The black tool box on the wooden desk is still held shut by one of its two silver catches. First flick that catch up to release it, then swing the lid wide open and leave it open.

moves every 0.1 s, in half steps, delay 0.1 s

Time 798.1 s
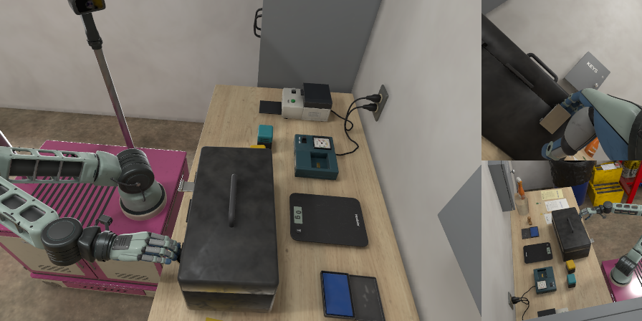C546 R459664333571570496570429497060t513503605i518576605m503576605r490576602l477577591e320649390

R468510503500500497500
R468518503500500497500i500498500m500499500
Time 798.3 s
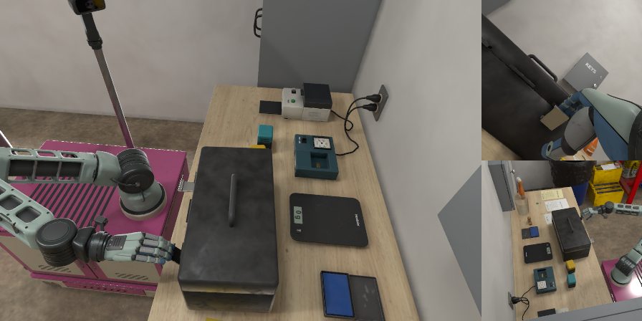C546 R456665333572569496569428497058t513503605i518572605m503574605r490576602l477577591e317652391

R472526504500500497500i500502500m500501500
R478530504500500497500i500503500m500502500
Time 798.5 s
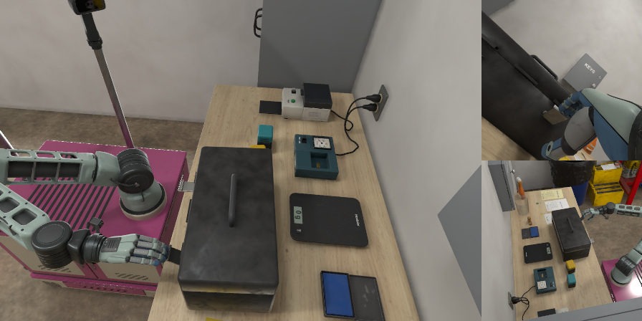C546 R453668333573568496568427497058t513503605i518573605m503573605r490576602l477577591e314655392

R482528502500500497500i500503500m500502500
R489524503500500497500
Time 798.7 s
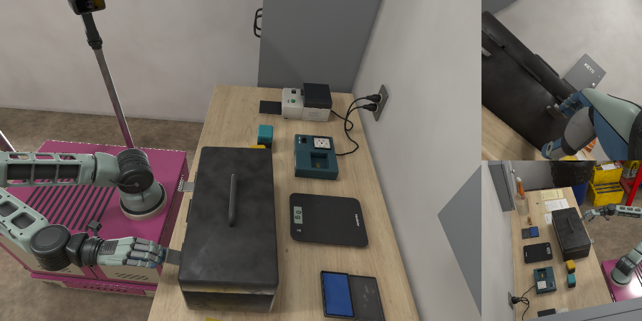C546 R451672333574567496567426497060t513503605i518575605m503575605r490576602l477577591e312659392

R495518503m500501500
R499508501
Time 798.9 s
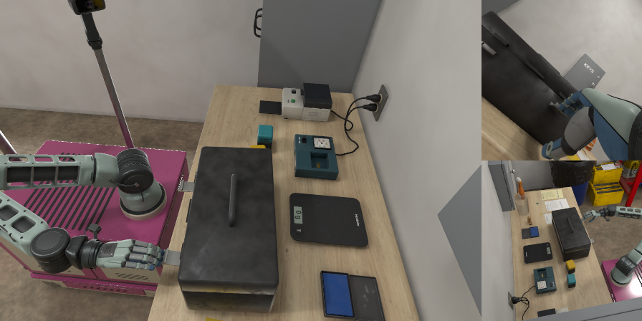C546 R450674333574567496567426497060t513503605i518576605m503575605r490576602l477577591e311661391

hold
hold
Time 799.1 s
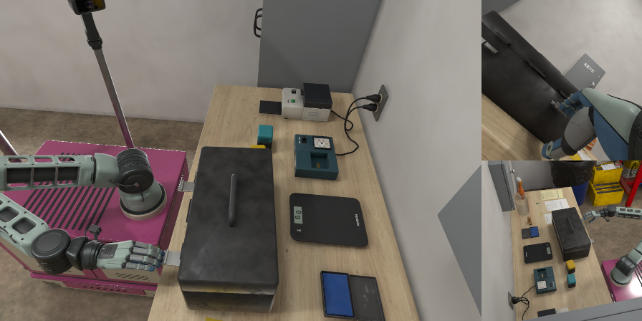C546 R450675333574567496567426497061t513503605i518576605m503576605r490576602l477577591e311662391

hold
R496486507499500499500t500491500i500509500m500509500r500509500l500507497
R495470514500500497500t500487499i500510500m500514500r500511500l500510495e498490514
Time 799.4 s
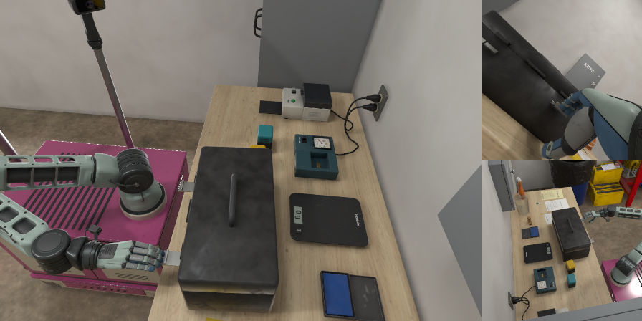C546 R450674333574567496567426497061t513502605i518576605m503576605r490577602l477578591e311662391

R502454528500500494500t500489498r500509500e498484520
R512442543499500492500i500505499r500506500l500505497
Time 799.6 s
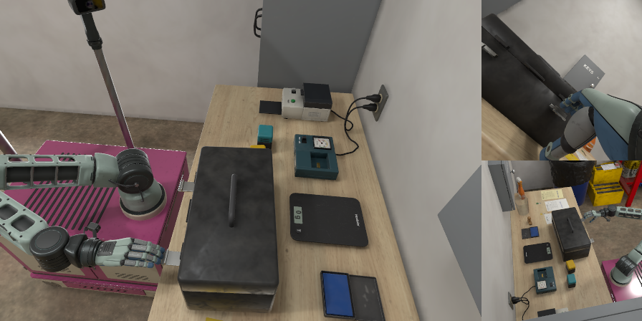C546 R450670335575566496566425497080t513493604i518585605m503586605r489585602l477584588e311660394

R525442557499500492500r500504500
R535450563499500492500
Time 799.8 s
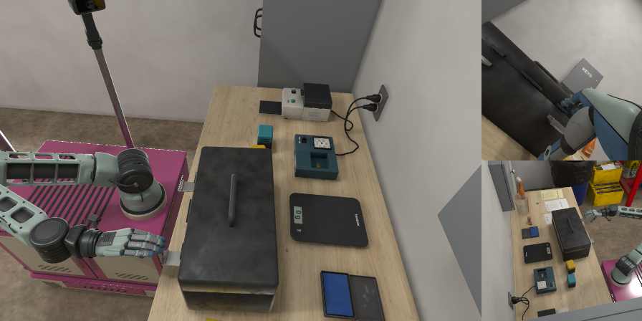C546 R452664340577563496563422497081t513490603i518587605m503589605r489589602l477585587e310659395

R543464563499500492500
R555476565501500493500i500501500
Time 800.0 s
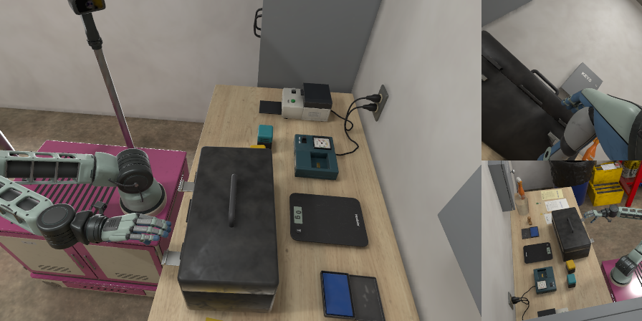C546 R456659347579561496561421497081t513490603i518588604m503590605r489590602l477586587e311659394

R564488557
R571494547
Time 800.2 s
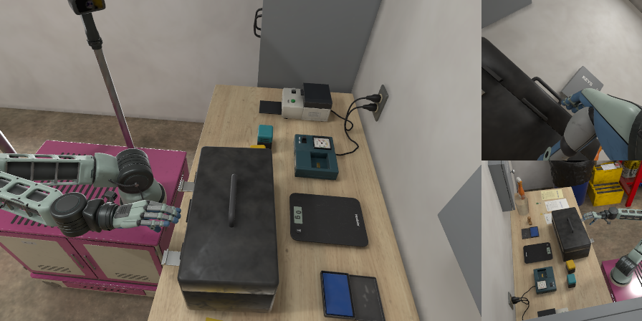C546 R463657353580559496559419497081t512490603i518589604m503590605r489590602l477586587e313659389

R569498534499498499500
R564500525
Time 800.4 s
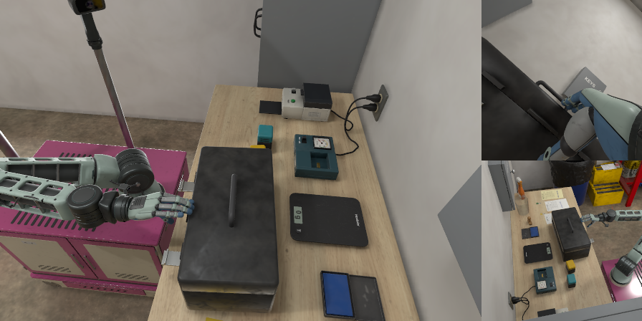C546 R471657358580559496559419497081t512490603i518588605m503590605r489590602l477586587e318659382

R546498511
R527494505
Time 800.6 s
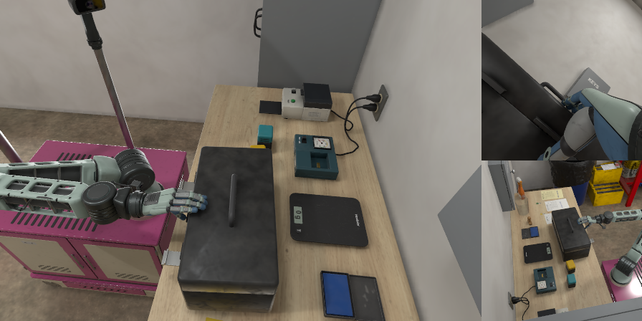C546 R477657360581559497559419498081t512490603i518588605m503590605r489590602l477587586e322658377

R511486502
R503474503
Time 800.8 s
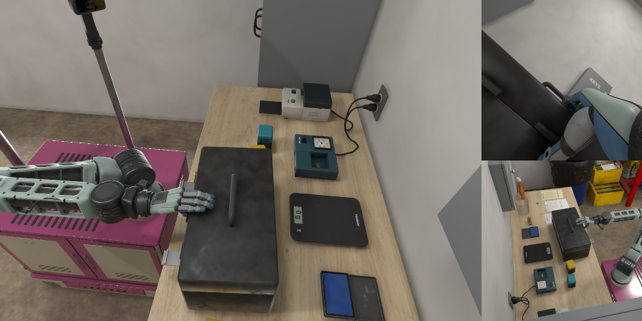C546 R479656360581559497559419498081t512488602i518588605m503590605r489590602l477587586e323657376

R503454503
R506434502
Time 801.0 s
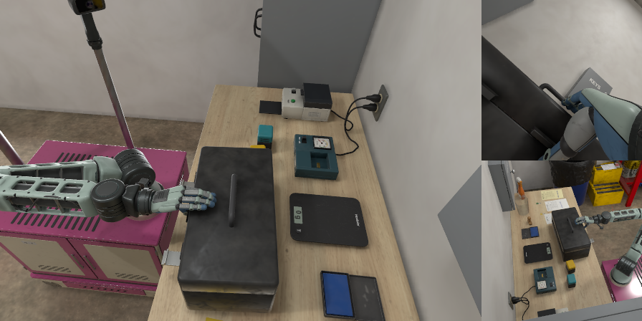C546 R480653360581559496559419498081t512487602i518588605m503590605r489590602l477587586e324654378

R511424502t500504501
R517420502
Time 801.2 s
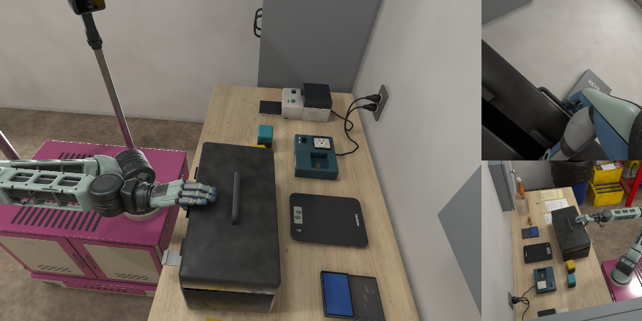C546 R481645360581559497559419498081t512487602i518588605m503590605r489590602l477587586e326647382

R526420501t501504501
R537420501e546434527
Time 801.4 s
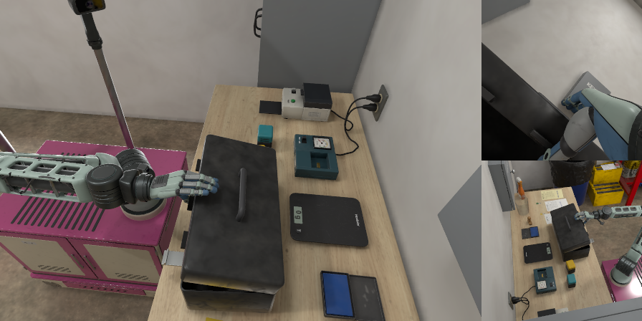C546 R483637360581559496559419498081t513489603i518588605m503590605r489590602l477587586e330641386

R547426501
R557430502
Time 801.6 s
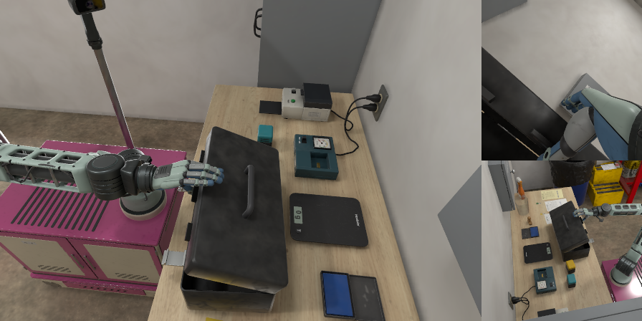C546 R487629359581559496559419498081t513490603i518588605m503590605r489590602l477587586e336633388

R567440500500500503500t500502500
R576452498501502508500t500502500
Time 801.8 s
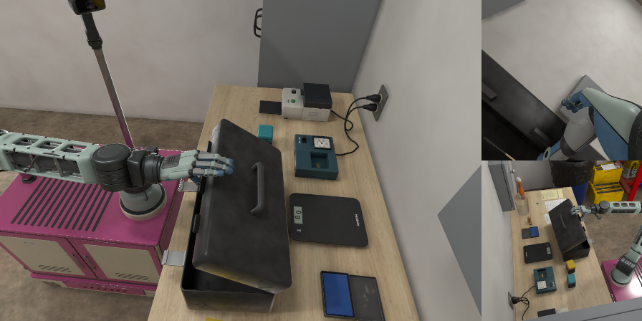C546 R494621359580559497559420498081t513491603i518588605m503590605r489590602l477587586e344626390

R581464499500502518500
R585472501500500527500t499502500
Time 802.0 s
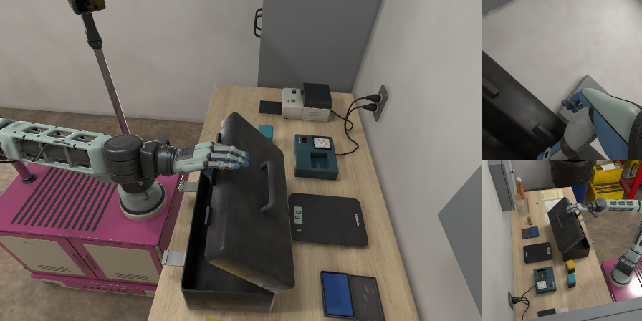C546 R502617359577563496563422497081t513492603i518588605m503590605r489590602l477587586e355617396

R578488500502500531500
R569500497502500534500
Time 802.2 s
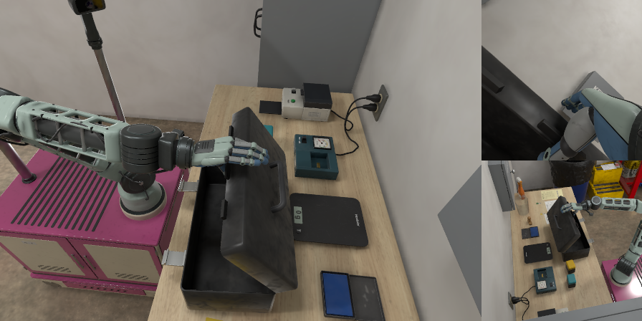C546 R511615359570572497572430497081t513493603i518588605m503590605r489590602l477587586e369607405

R562502496501500535500t500501501
R558500498502502534500e636460576
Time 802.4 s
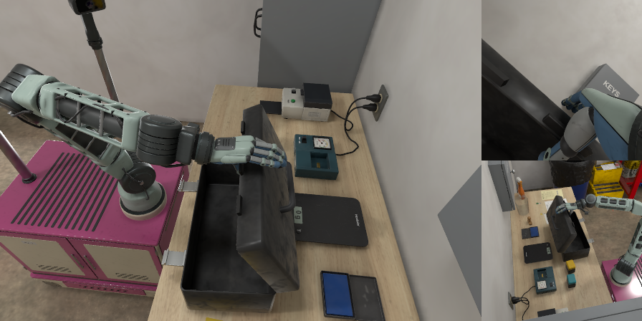C546 R518616358559580498580441497081t513494603i518588605m503590605r489590602l477587586e384601413

R543498500502502525500t500500501e614474564
R529494504501500517500t500497500e580488542
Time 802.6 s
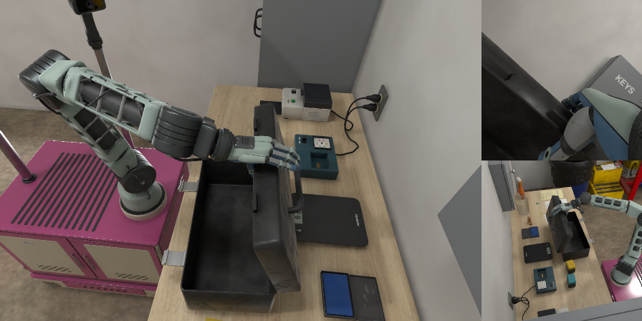C546 R524616358549587498587451496081t513494604i518588605m503590605r489590602l477587586e397598421

R520494502499500513500t500496499e546498509
R520496502499500513500
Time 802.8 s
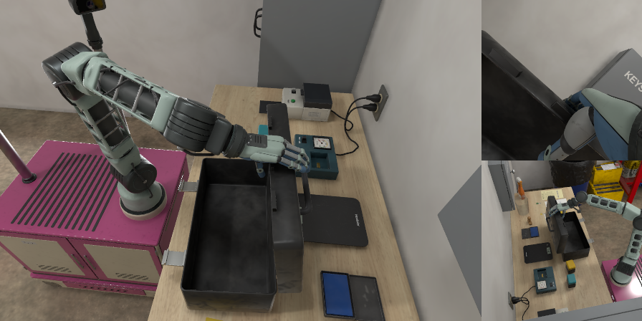C546 R526616358544590498590456496081t513492604i518589604m503590605r489590602l477587586e403598422

R520496499501500514500
R527498500501500517500t500499500
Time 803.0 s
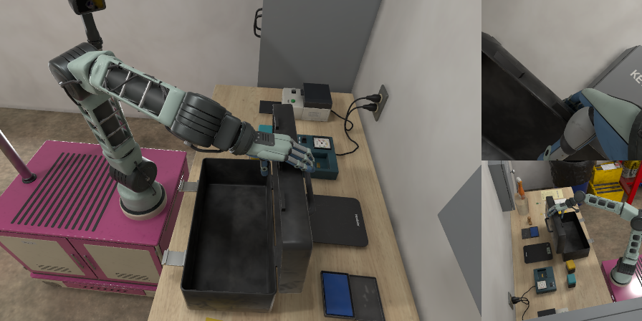C546 R529616358539592499592461496081t513490603i518589604m503590605r489590602l477587586e404598418

R535500499500500521500e526516432
R538500499499500523500e535522427
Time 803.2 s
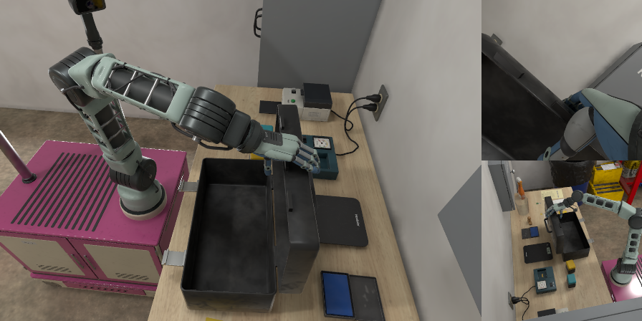C546 R532616358532595499595468496081t513489603i518589604m503590605r489590602l477587586e407600411

R541502499500500524500
R540504500501500523500
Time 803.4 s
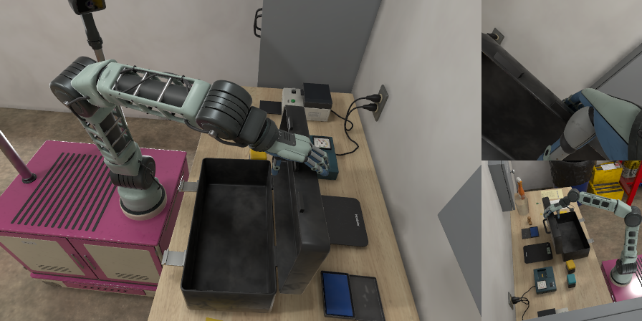C546 R536616357524597499597476496081t513489603i518589604m503590605r489590602l477587586e413603403

R531502501500500518500
R520500502499500513500
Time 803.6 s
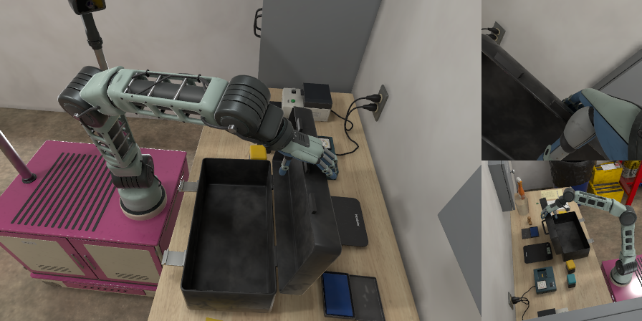C546 R541617357515599500599485496081t513490603i518589604m503590605r489590602l477587586e419605399

hold
R500498503
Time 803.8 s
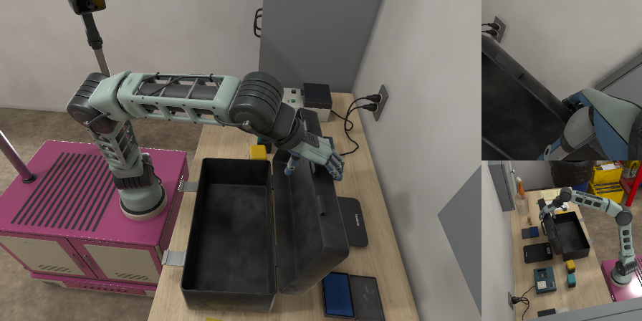C546 R543618357511599499599489496081t513490603i518589604m503590605r489590602l477587586e421606398

R497496503500500500500i499501500
hold
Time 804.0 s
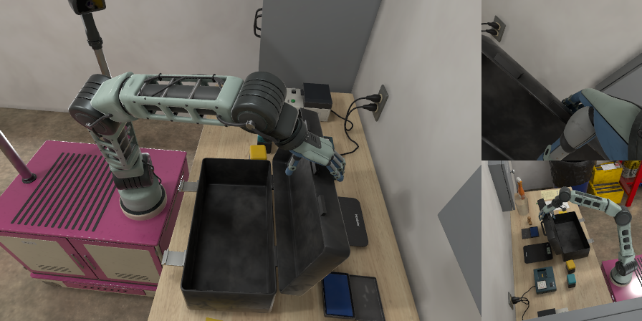C546 R543618357511599499599489496081t513490603i518589604m503590605r489590602l477587586e421606398

R497498503
R497496503
R496482504i501500500
